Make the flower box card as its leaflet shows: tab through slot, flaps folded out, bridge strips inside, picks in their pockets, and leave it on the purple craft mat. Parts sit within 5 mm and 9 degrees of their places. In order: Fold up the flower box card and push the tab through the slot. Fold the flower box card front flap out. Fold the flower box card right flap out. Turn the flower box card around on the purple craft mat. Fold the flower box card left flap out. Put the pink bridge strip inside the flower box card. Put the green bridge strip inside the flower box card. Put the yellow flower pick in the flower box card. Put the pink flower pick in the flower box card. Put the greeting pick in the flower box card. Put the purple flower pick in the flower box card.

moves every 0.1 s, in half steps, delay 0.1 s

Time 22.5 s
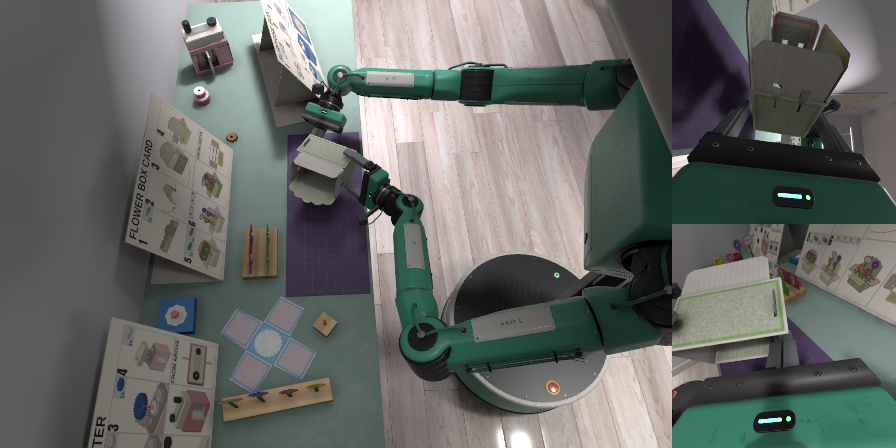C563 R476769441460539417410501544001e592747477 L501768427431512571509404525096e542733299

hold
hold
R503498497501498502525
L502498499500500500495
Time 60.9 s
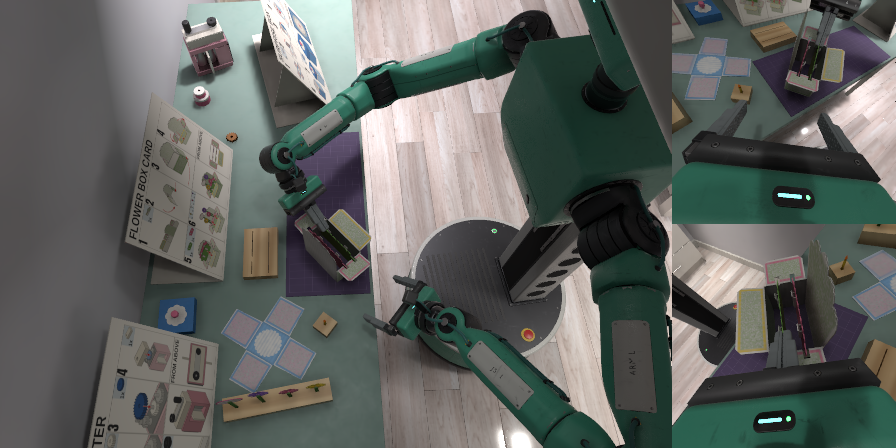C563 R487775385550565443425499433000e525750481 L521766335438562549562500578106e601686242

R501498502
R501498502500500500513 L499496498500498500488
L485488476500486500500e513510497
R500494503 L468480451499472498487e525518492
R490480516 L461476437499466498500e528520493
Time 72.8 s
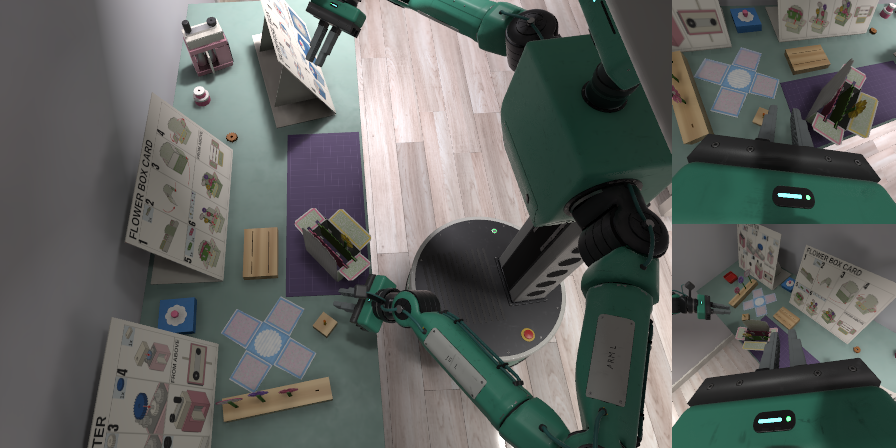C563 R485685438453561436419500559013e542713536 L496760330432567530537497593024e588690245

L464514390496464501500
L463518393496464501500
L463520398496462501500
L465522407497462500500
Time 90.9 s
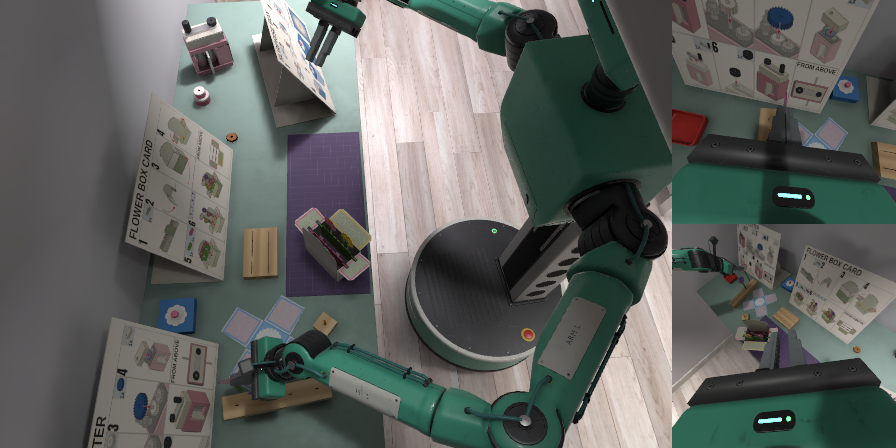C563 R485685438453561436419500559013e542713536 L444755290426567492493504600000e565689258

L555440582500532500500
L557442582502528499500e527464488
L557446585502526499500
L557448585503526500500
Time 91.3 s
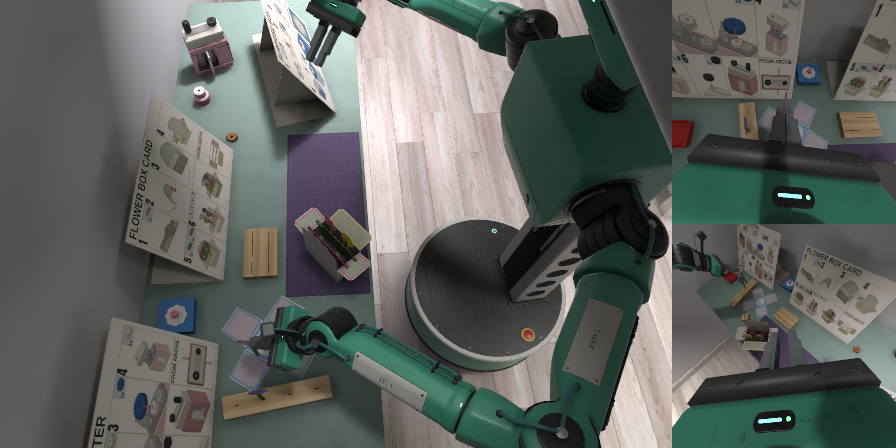C563 R485685438453561436419500559013e542713536 L455743307426567509514503599000e572682254

L560452585502526499500
L561452587500526500500
L562456588500526500500
L562462588503526500500
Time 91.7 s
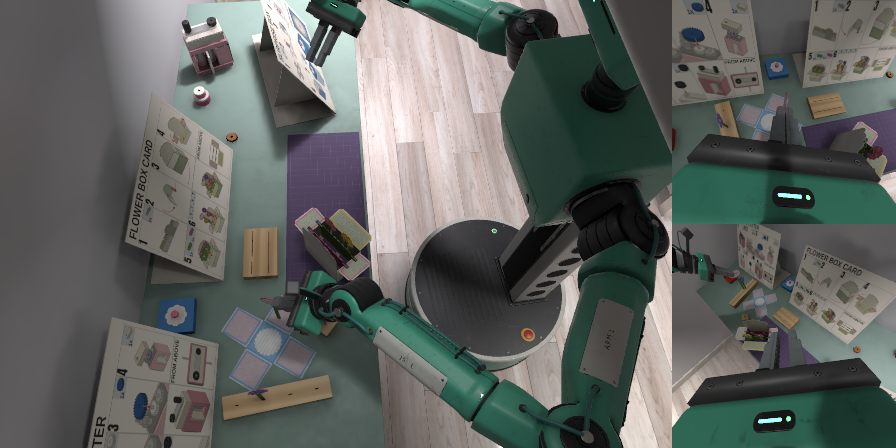C563 R485685438453562436419500559013e542713536 L467733325429567522532503595000e576677253

L564466590503528500500e501480504
L565472592502530499500e495476509
L566482593502530499500e489480512
L568494595502532499500
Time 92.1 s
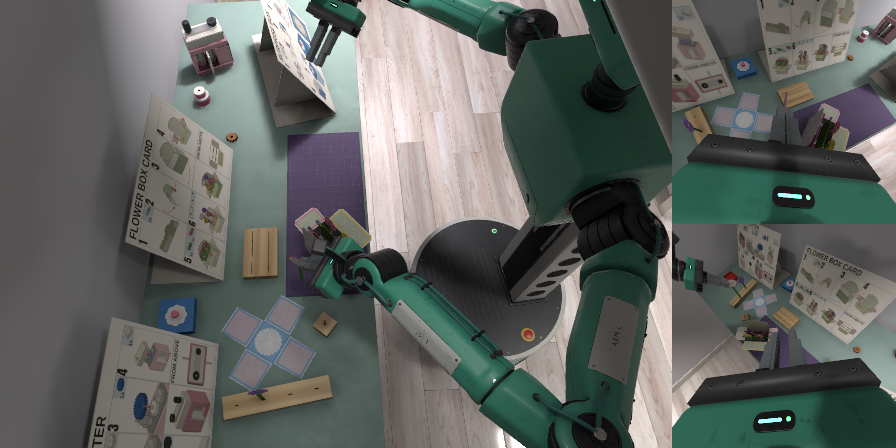C563 R485685438453561436419500559013e542713536 L478727341434566535548502588000e577673254

L568510592502536499500
L563530586502538499500
L552556569502532499500
L538582549500520500500
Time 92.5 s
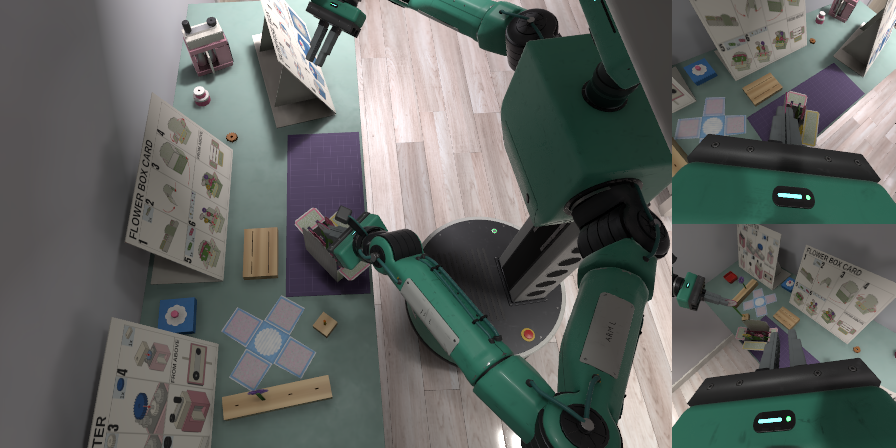C563 R485685439453561436419500559013e542713536 L493730361447566552570500571000e573672256

L524588529500510500500
L511576514
L505550503
L503522500
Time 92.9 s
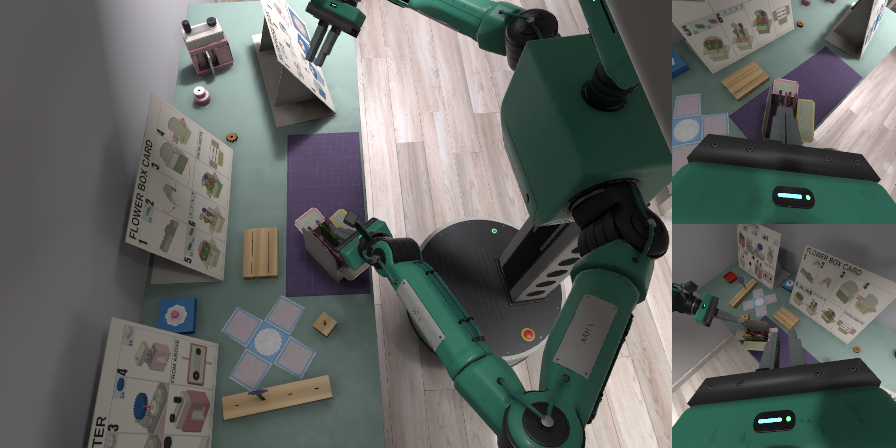C563 R485685438453562436419500559013e542713536 L497747367450567556575500566000e567681258

hold
hold
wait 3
L503498497
hold
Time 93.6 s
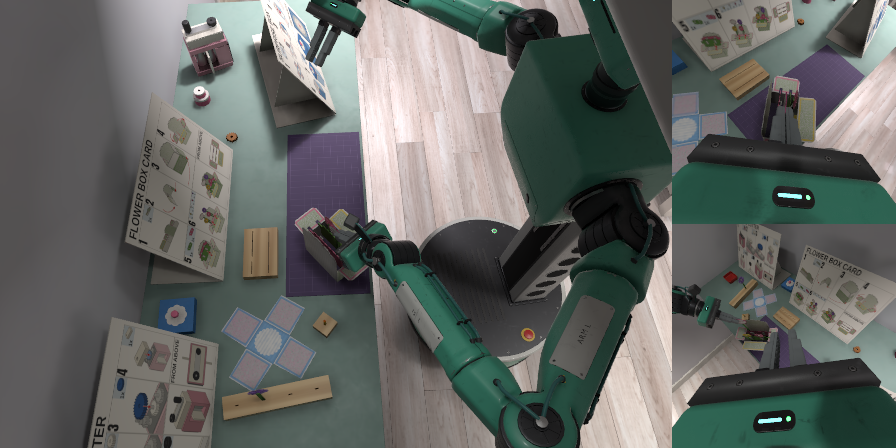C563 R485685439453561436419500559013e542713536 L497748367450566556575500566000e567683258

hold
hold
L502500499
L500504500502500499500
L500508500500502497500
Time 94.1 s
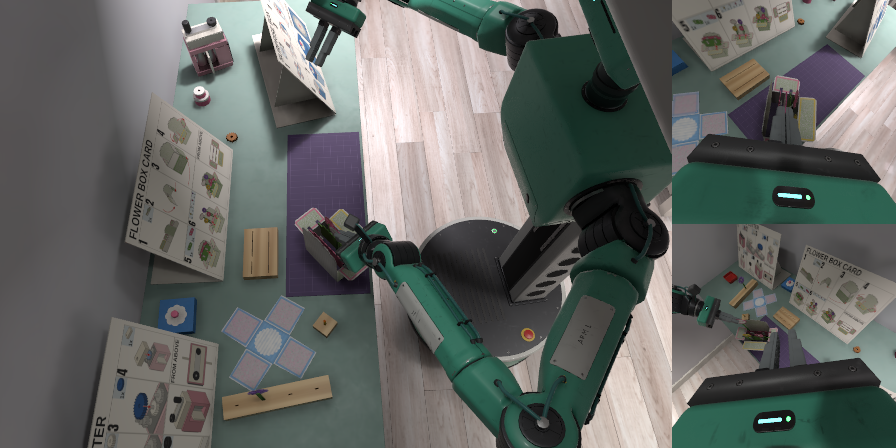C563 R485685439453561436419500559013e542713536 L497748367450566556575500566000e567683257

L500510500
L500510500500500500500
L502510499
L499506496
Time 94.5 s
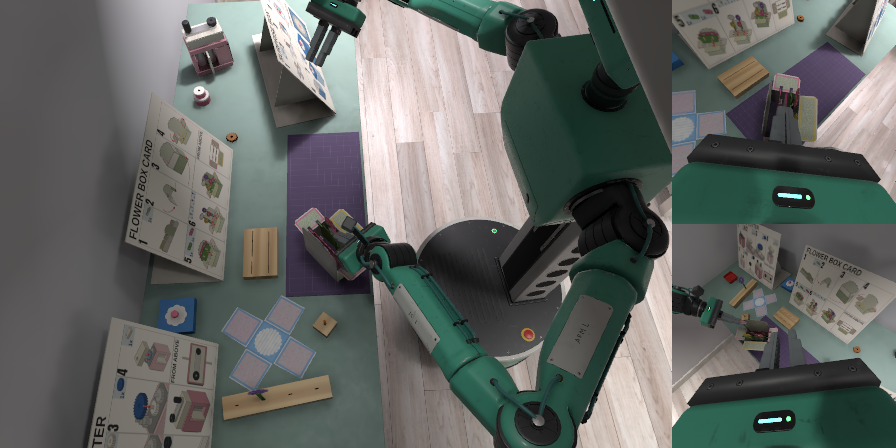C563 R485685439453561436419500559013e542713536 L497750367452567556575499566000e566684258

L499504496
L502508499
L503510500
L503510500
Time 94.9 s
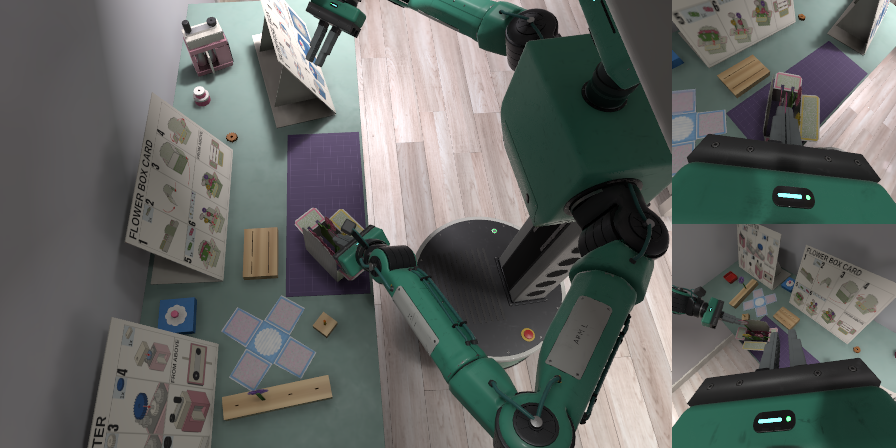C563 R485685438453561436419500559013e542713536 L497752366452567556575499566000e566685258

L502510499
L502510499502500499500
L502510499503500497500
L503510500
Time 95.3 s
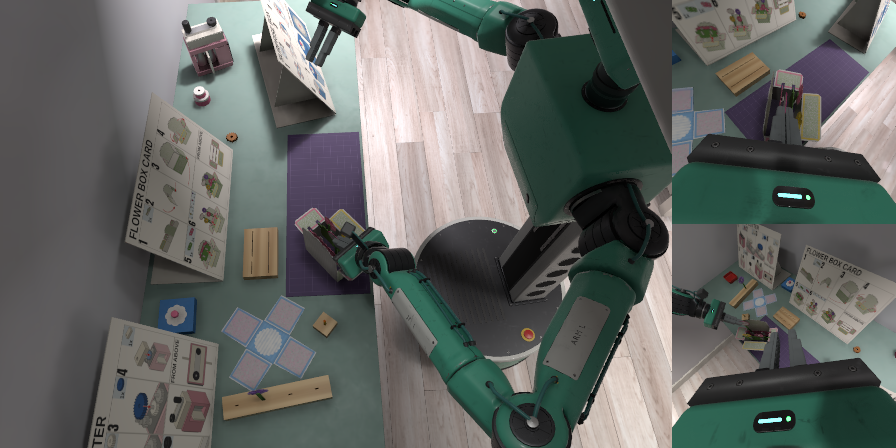C563 R485685438453561436419500559013e542713536 L496755366452567557575498566000e566687258

L503512500502500499500
L502512499502500499500
L502512499502500496500
L502510499
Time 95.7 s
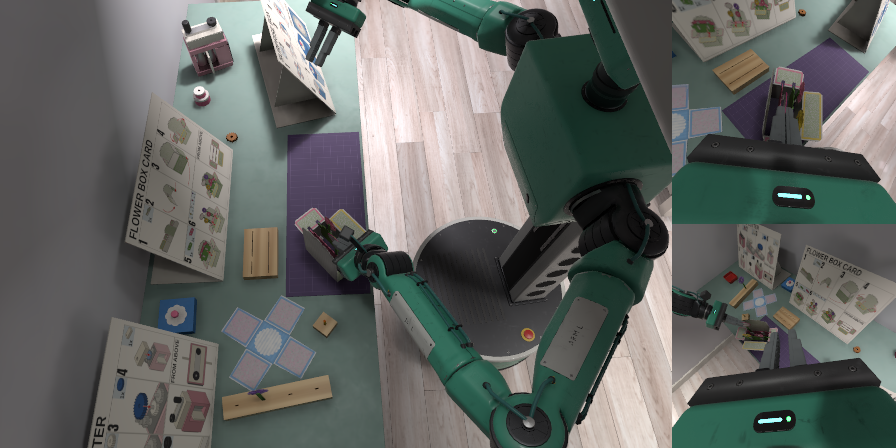C563 R485685438453561436419500559013e542713536 L496757366453567558575496566000e566688258

L502506499
hold
hold
hold
L501498502500500500516
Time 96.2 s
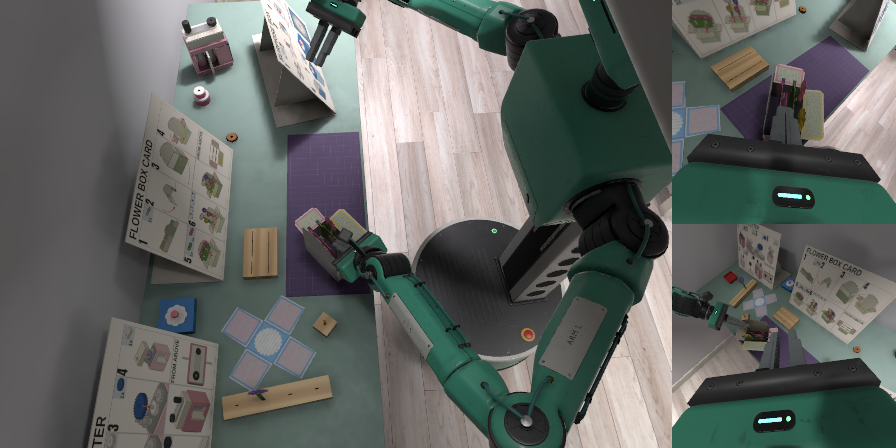C563 R485685438453561436419500559013e542713536 L496759366454567558575495566000e565688258

hold
hold
hold
L509492492
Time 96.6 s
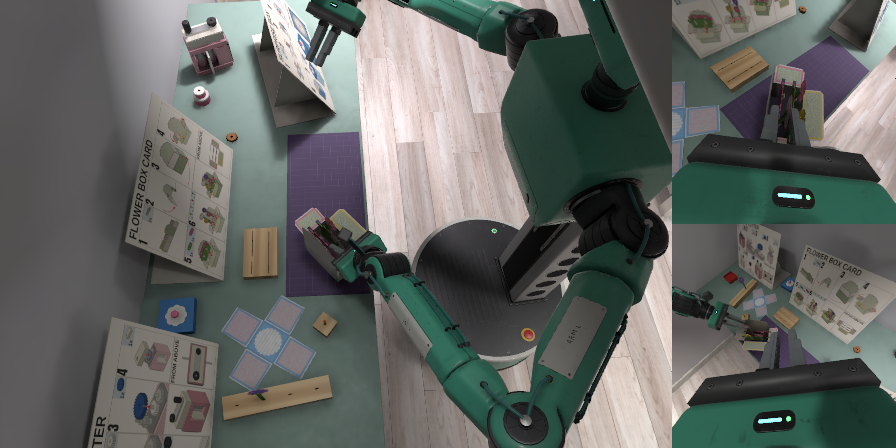C563 R485685439453561436419500559013e542713536 L496759366454567558575495566016e565688258

L519476479
L521466462501496502500
L511466447501486502500
L497474433498474501500
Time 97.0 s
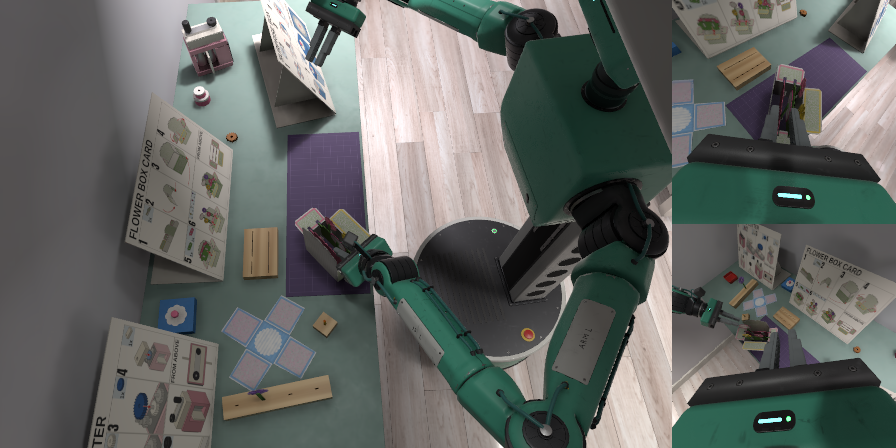C563 R485685439453561436419500559013e542713536 L499754361452567557574495568016e570686255

L480484423498466501500
L467492413498462501500
L460500404498460501500
L456502396498460501500
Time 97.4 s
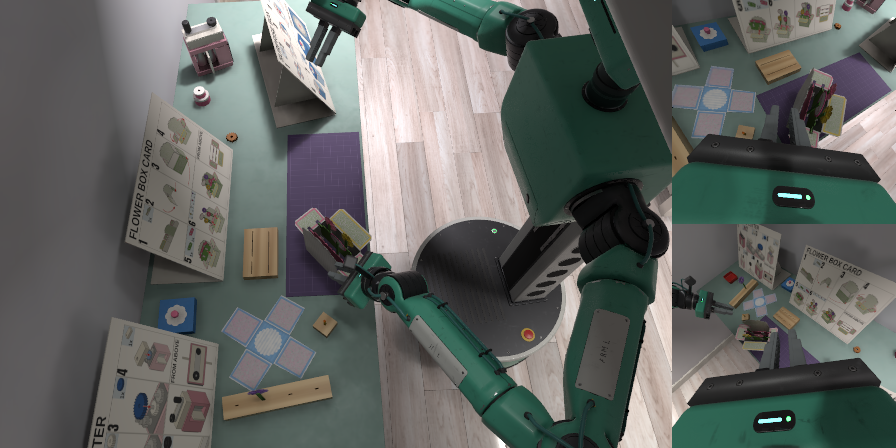C563 R485685438453561436419500559013e542713536 L494751344439567543555496583016e580688249

L453504393498462501500
L452506392498464501508e516506494
L451510393496464501500
L451512393496464501500
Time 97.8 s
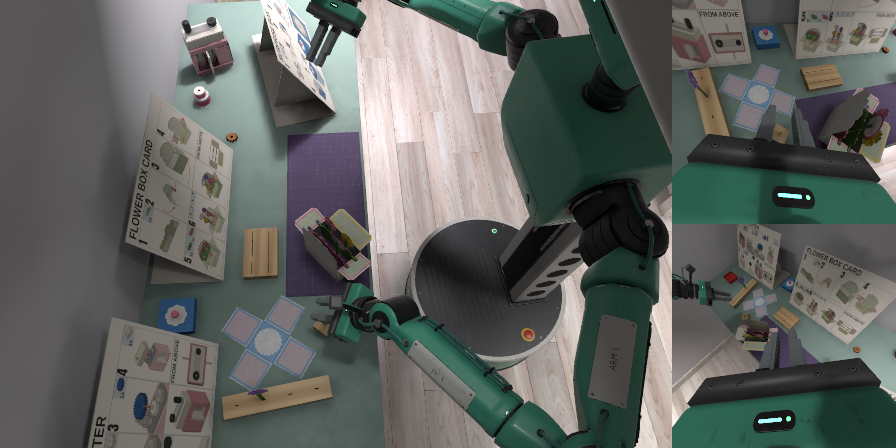C563 R485685438453561436419500559013e542713536 L483753322430567525531498595024e586691246

L450514396497462500500
L450516399498462501500
L452518404498460501500
L454524413497462500500
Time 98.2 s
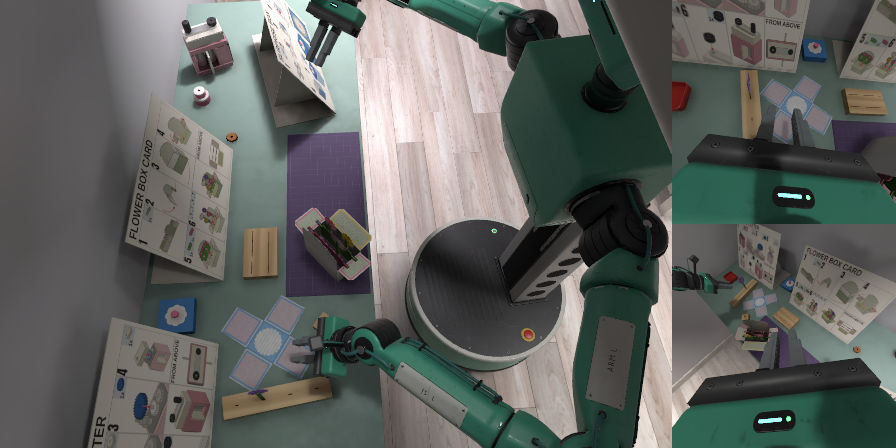C563 R485685438453561436419500559013e542713536 L472757300426567504505500600024e586693246

L453530427497466500500
L461528447497474500500
L480516472
hold
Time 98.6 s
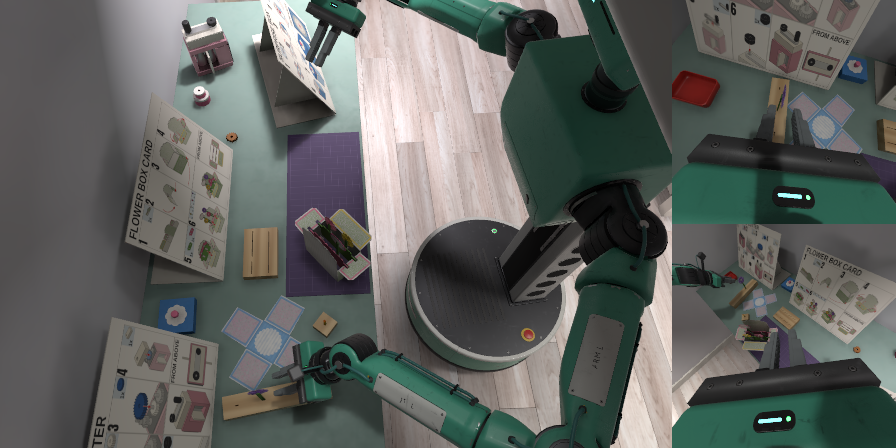C563 R485685438453562436419500559013e542713536 L464763287427568488484501599024e581696248

hold
L504496502
hold
hold
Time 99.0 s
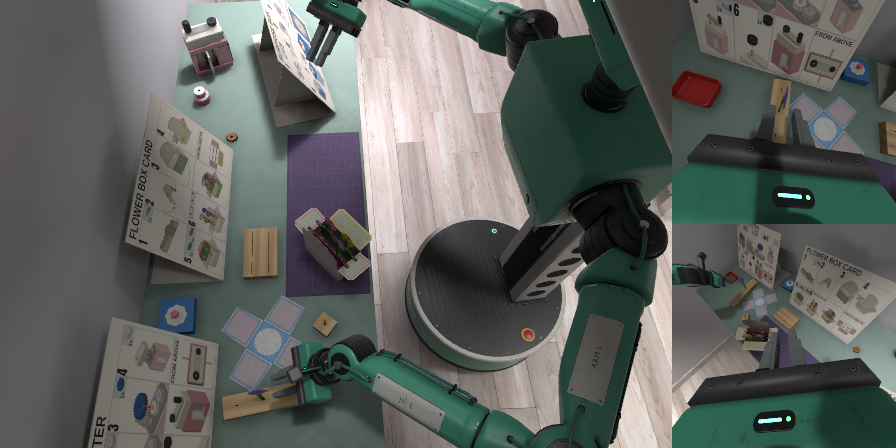C563 R485685438453561436419500559013e542713536 L463763286427567486483502599024e580696249

L501498502
hold
hold
L488508502
L476518502498502501500
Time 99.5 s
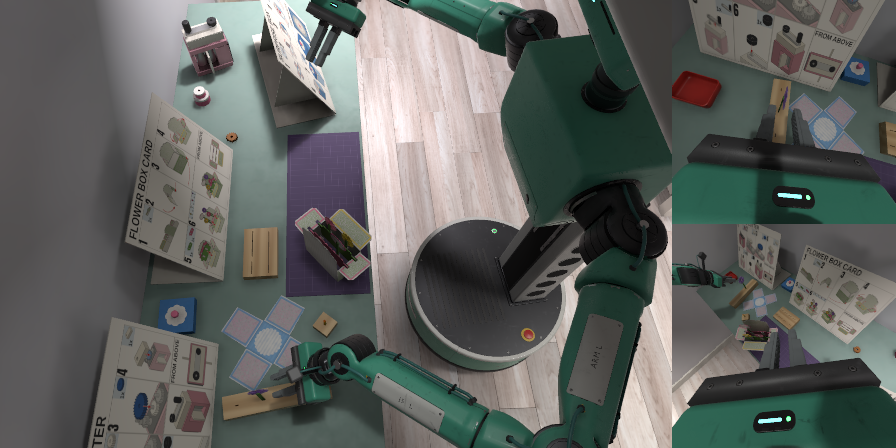C563 R485685438453561436419500559013e542713536 L463763286427567486483502599024e580696249

L470524501e466504518
L475524498
L476520496
L481520495
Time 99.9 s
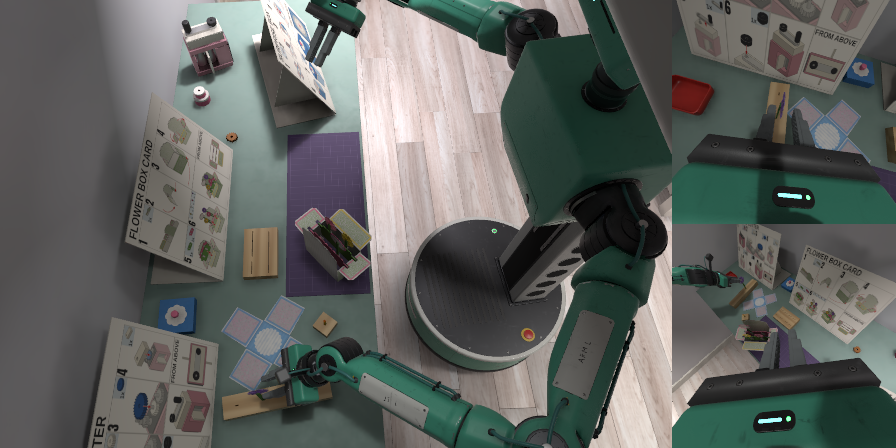C563 R485685438453562436419500559013e542713536 L457768286427567487484502599024e575697251

L486512499
hold
hold
L504496499500500500476
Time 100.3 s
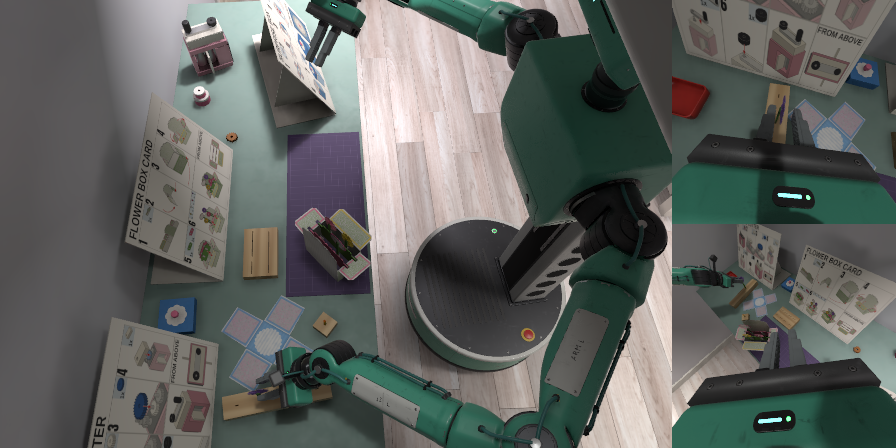C563 R485685438453562436419500559013e542713536 L454771286427567487484502599024e572699253

hold
hold
hold
L501494502
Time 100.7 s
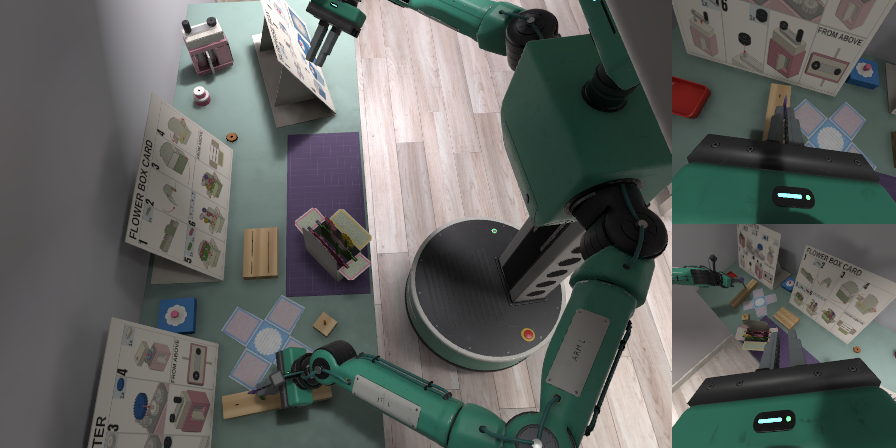C563 R485685438453561436419500559013e542713536 L455771286427567487484502599003e572699253

L501478502
L502458506500502500500
L507442518500506500500
L512432534500512500500
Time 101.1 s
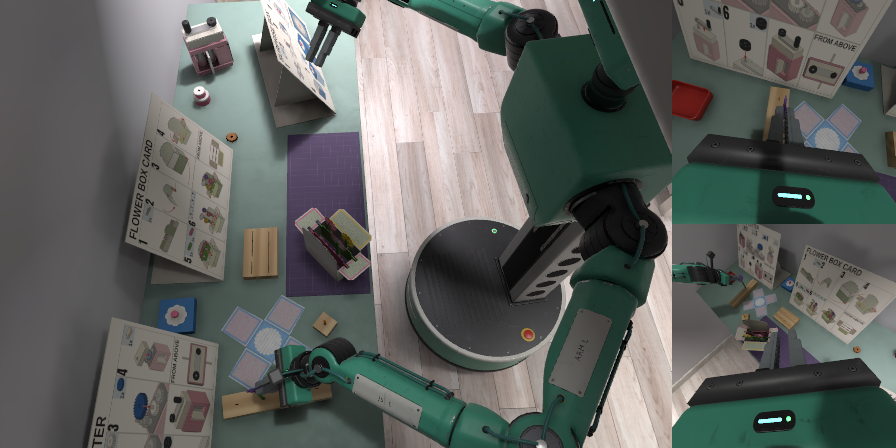C563 R485685438453562436419500559013e542713536 L455765286427567487485503599003e573697253

L520428556501524502500
L527430576501532502500
L533432590501534502500
L534434594503534500500
